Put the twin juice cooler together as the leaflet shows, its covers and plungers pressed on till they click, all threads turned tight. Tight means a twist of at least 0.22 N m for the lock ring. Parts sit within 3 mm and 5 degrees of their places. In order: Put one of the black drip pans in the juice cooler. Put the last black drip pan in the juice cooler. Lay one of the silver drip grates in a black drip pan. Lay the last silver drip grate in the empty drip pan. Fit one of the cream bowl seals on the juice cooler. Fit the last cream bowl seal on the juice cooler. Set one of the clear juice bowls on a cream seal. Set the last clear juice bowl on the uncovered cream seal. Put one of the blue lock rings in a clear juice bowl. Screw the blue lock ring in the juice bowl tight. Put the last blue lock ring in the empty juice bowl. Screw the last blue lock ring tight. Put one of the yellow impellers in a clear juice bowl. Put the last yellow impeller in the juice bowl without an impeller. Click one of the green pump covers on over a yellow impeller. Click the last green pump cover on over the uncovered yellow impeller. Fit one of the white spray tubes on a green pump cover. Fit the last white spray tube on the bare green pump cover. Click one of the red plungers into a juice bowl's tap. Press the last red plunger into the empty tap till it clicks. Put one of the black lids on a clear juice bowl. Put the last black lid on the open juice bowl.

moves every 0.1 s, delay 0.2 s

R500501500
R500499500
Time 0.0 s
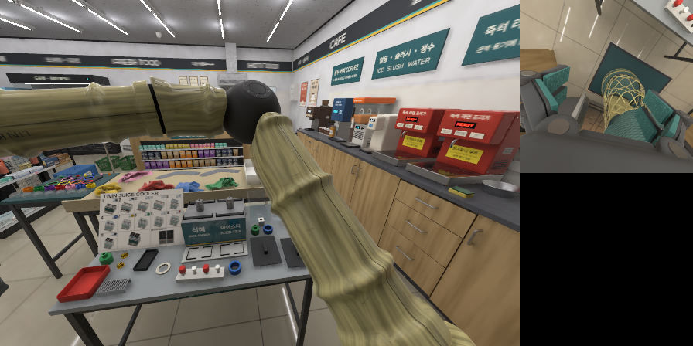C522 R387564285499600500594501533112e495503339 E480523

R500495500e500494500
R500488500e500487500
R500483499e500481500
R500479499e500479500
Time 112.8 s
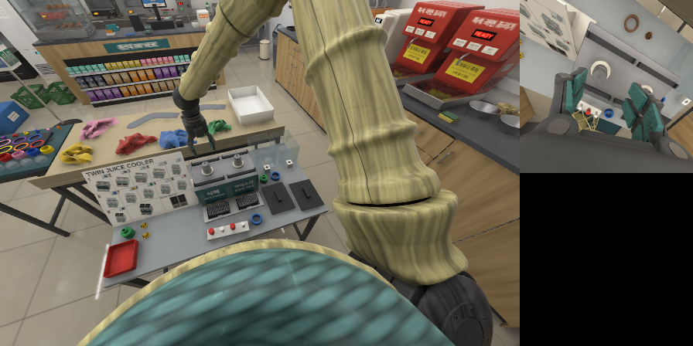C550 R434629398500600499586500551070e515494356 E479550

R497501498 B500500499
R496500498
R496500499500499500500
hold
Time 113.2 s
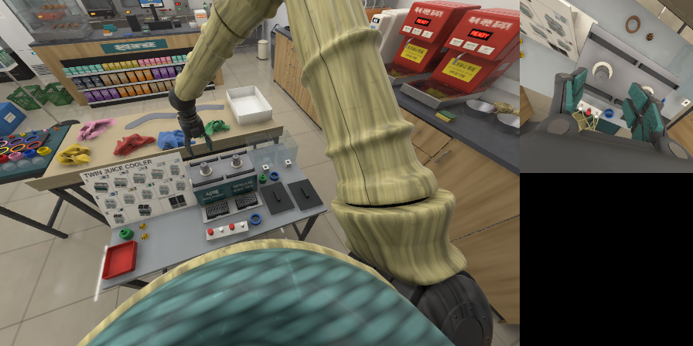C550 R432630397500600499585500552070e513494355 E479550

R499501499
hold
hold
hold
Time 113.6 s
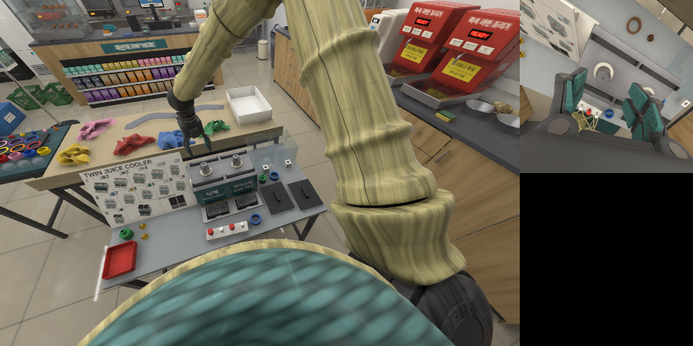C550 R431629397500600499585500553070e512495355 E479550

E512500
E537500
E565500
E581500
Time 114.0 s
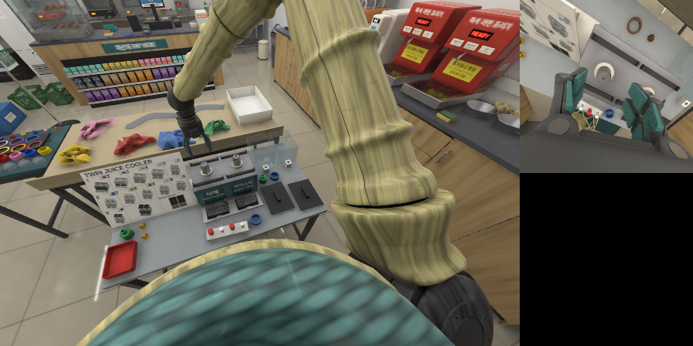C550 R432629398500600499585500552070e514495355 E480550

E574500
E548500
hold
hold
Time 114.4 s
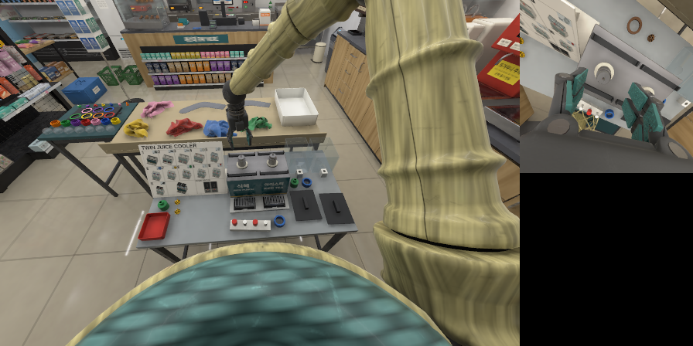C550 R483629410500600499597500525070e548495346 E497550

hold
hold
hold
hold
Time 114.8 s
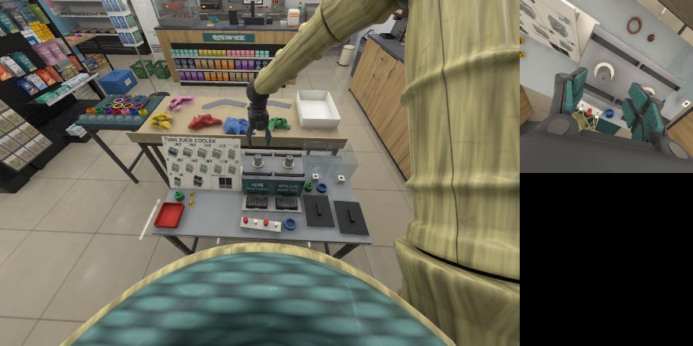C550 R497629411500600499599500517070e557495341 E501550

R509504504500501500460
R520508508500502500460
R533513513500503500460
R543516518500504500472
R547517520500504500500e528515507
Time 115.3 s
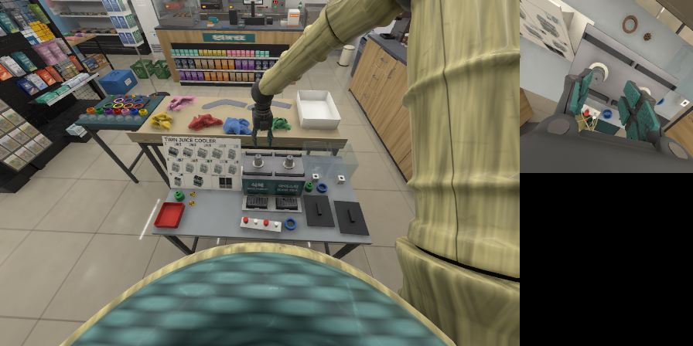C550 R504632413500600499599500515041e560496342 E501550

R548518520501504500500e530516507
R549518520501504500500
R548518520500505500500
R547518520500505499500
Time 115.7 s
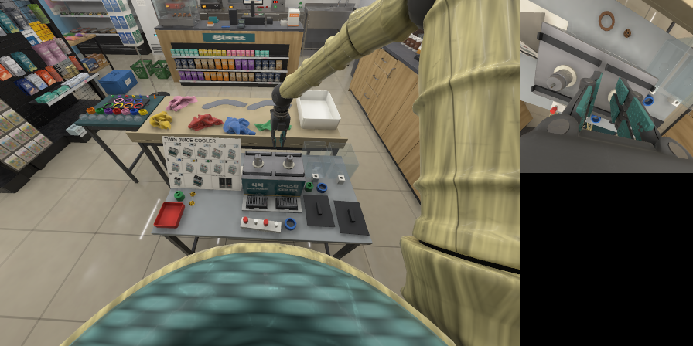C550 R524639422500600499600500509026e571502345 E501550

R547518520501504499500
R547518519501504500500e526520505
R548517519501505500500e527522505
R548519519500505500500e523523505
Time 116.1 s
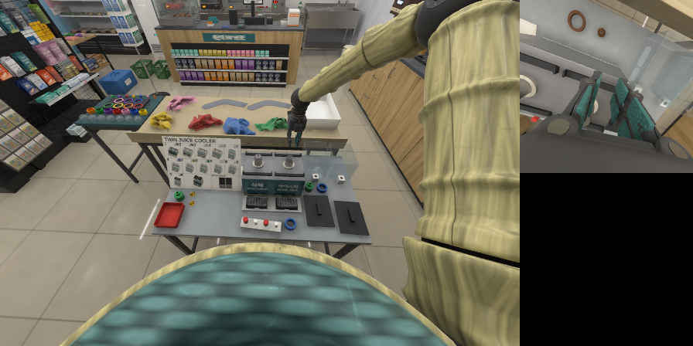C550 R545647431500600499600500502026e581510348 E501550

R543521518500504499500e519525506
R529524513e512523506
R515525506501501500500e504519507
R505516502e500510504
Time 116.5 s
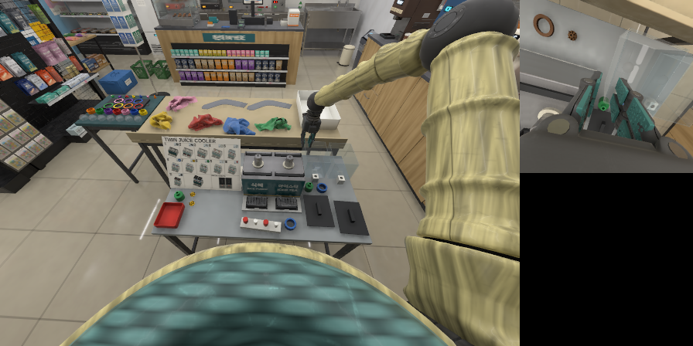C550 R565655439500600499600500495026e592520350 E501550

Re499502501
hold
R499500499
hold
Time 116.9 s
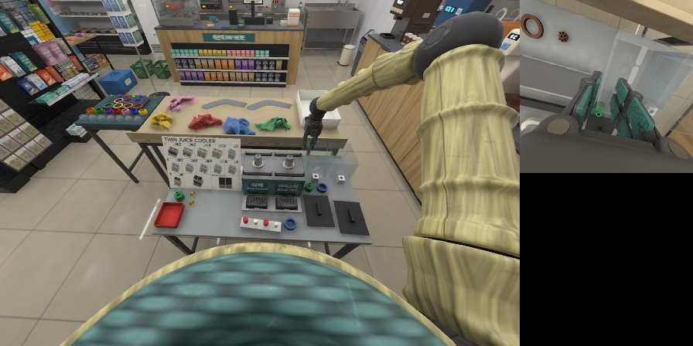C550 R567661440499600500600501495026e594526352 E501550

hold
hold
hold
R499510500
R499522500
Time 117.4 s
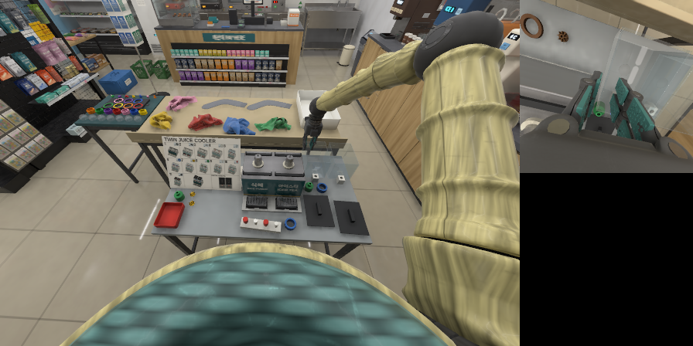C550 R567661440500600500600500495026e593525352 E501550

R500536500
R500542501
R500534500e497524509
R500520500e500515505
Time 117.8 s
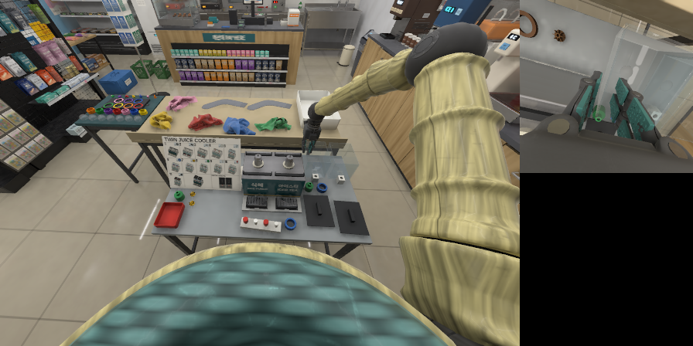C550 R567669440500600500600500495026e592531354 E501550

R500508499e500506502
R499503499e499502501
Re500500500
R500500500500500499474
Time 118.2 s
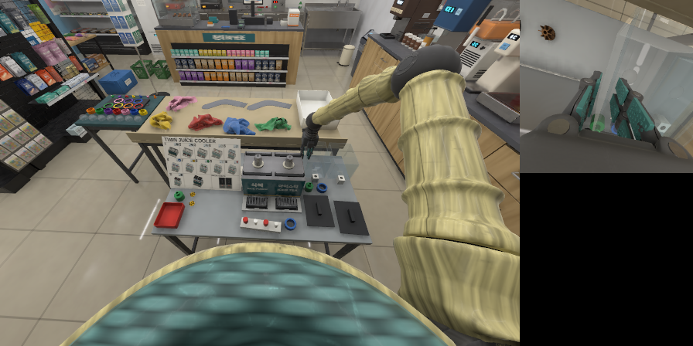C550 R567680440500600500600500495026e591539357 E501550

hold
hold
hold
hold
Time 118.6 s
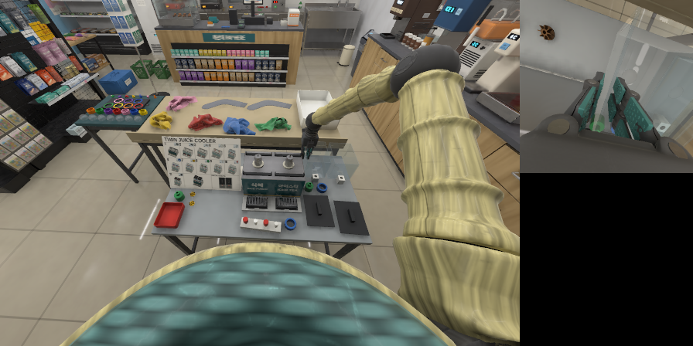C550 R567680440500600500600500495008e591539357 E501550

hold
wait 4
R500490500
R500477500
R500460500500500500500
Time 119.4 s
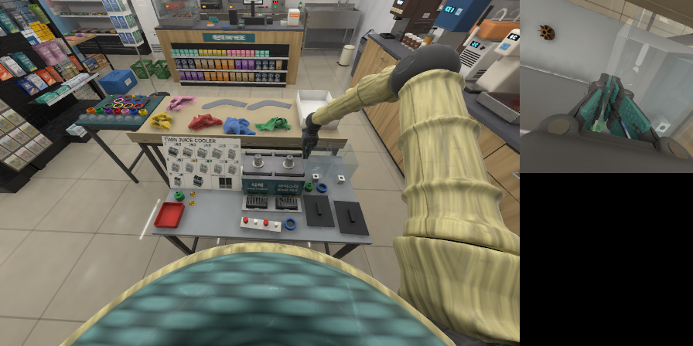C550 R567680440500600500600500495003e591538357 E501550

R499446499e506465486
R499440500
R499441499
R497443498
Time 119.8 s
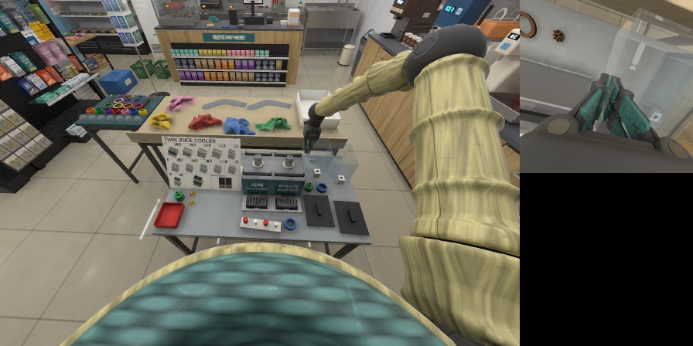C550 R567664440499600500600501494003e593528352 E501550

R495444497
R489445493e499466482
R482447488e496466481
R473454481e490465481
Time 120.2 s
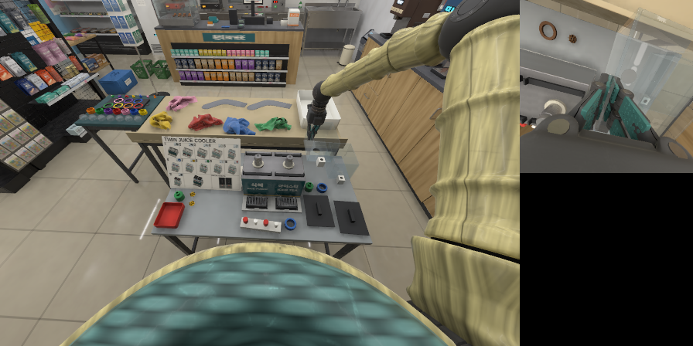C550 R566640439499600500600501494003e594512345 E501550

R466462475
R461472471
R457480469
R455488467
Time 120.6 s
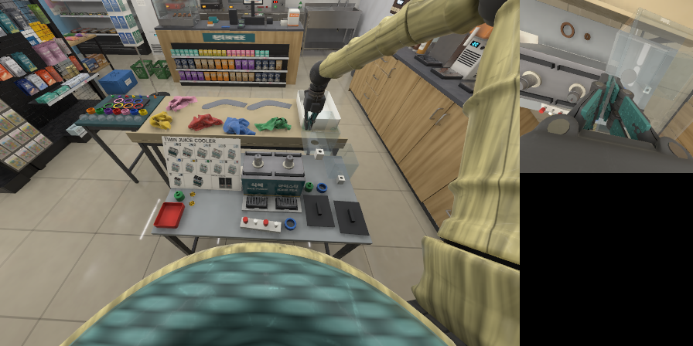C550 R556621431499600500600501494003e592498336 E501550

R455494467e476480490
R455499466e475484492
R457502467e473486494
R464503473
